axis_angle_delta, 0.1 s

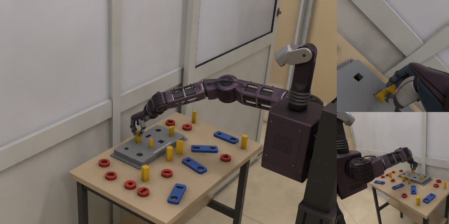R 688 34 70, 5 -3 -100, 100 2 5, 9, tips 12 26 104, 20 48 105, 5 47 106, -9 36 47, -18 35 43. Base. Camera -451 1395 1051, 53 -72 -44, -79 -61 5

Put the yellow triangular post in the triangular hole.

position: 0.0 0.0 -0.8; gripper: 0.0; thumb: 0.1 1.1 -0.3; index: -0.2 -0.6 -0.2; middle: 0.0 -0.6 -0.3; ring: 0.0 0.0 0.0; little: 0.0 -0.1 0.0
base: 0.0 0.0 0.0
